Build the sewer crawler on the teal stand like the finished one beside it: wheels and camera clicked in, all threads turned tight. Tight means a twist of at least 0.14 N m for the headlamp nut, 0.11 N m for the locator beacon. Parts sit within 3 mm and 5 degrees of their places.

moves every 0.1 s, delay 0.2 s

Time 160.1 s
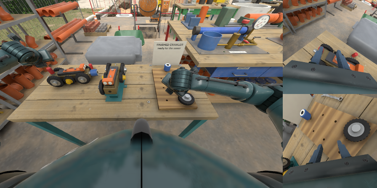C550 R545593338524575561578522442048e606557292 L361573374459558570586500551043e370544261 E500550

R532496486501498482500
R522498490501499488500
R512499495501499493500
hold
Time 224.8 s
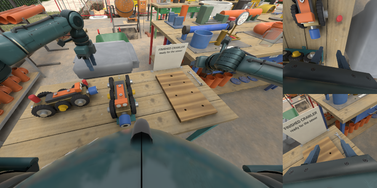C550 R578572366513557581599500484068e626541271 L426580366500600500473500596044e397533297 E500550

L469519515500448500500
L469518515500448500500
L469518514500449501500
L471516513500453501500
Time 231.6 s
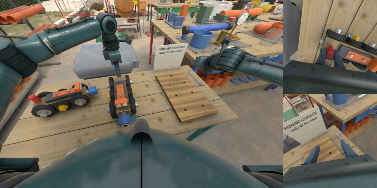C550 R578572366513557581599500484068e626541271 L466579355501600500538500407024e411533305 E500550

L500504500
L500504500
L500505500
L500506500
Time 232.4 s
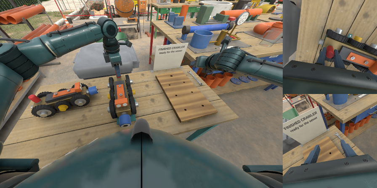C550 R578572366513557581599500484068e626541271 L466582355501600500538500407024e410535305 E500550

L500503501
hold
L500502501
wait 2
L500501501501525500500
L499501500501550500500
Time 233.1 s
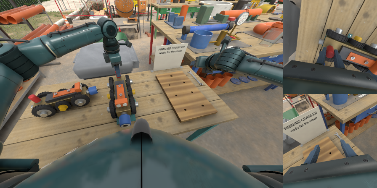C550 R578572366513557581599500484068e626541271 L466582355501600500538499407024e410535305 E500550

L499501500500559500500e500497500
L499501500500559500500
L499501500501559500500
L499501500500559500500
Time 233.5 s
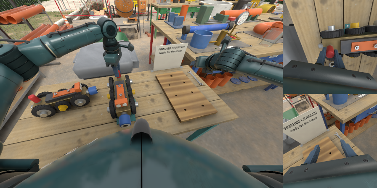C550 R578572366513557581599500484068e626541271 L466582355501600500459500409024e410535305 E500550

L499501500500559500500
L499501500500559500500e500499500
L499501500500559500500
L499501500500560500500
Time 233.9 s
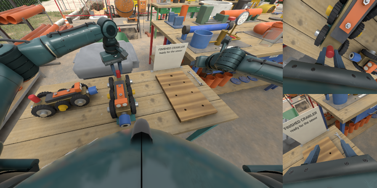C550 R578572366513557581599500484068e626541271 L466582355501600500403501474024e410535305 E500550

L499501500500560500500e500499500
L499501500500559500500
L499501500500559500500
L499501500500559500500
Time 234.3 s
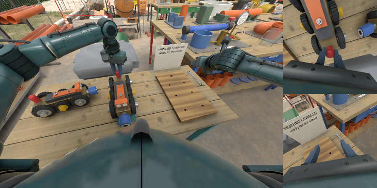C550 R578573366513557581599500484068e626541271 L466583355501600500414501550024e410535305 E500550

L499501500500559500500e499497499
L499501500500559500500
L499501500500560500500
L499501500500560500500
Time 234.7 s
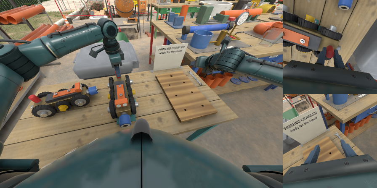C550 R578572366513557581599500484068e626541271 L466582355501600500484500599024e410535305 E500550

L499501500500559500500
L499501500500559500500e500497500
L499501500500559500500
L499501500500559500500
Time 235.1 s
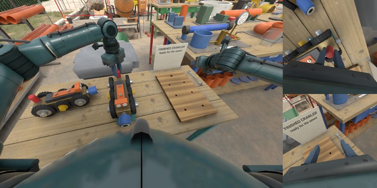C550 R578572366513557581599500484068e626540271 L466582355501600500567500574024e410535305 E500550

L499501500500559500500
L499501500500560500500
L499501501500560500500e499498499
L499501501500555500500
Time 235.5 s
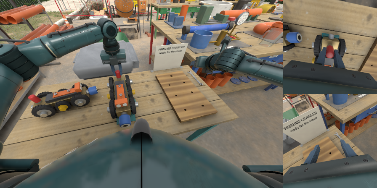C550 R578572366513557581599500484068e626541271 L466583355501600500599499483024e410536305 E500550

L499501500500534500500
L499501500500512500500
L499501500500502500500
hold
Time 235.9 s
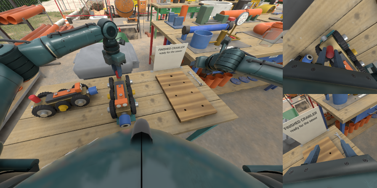C550 R578573366513557581599500484068e626541271 L466583355501600500577499436024e410535305 E500550

L499501500500500500511
hold
hold
hold
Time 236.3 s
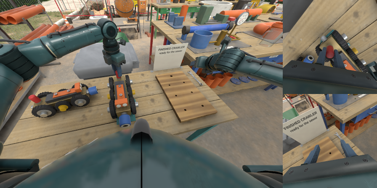C550 R578573366513557581599500484068e626541271 L466583355501600500576499435034e410536305 E500550

L501499500500495500500
L501498501500475500500
L500497501500453500500
L500499500500443500500e499497499
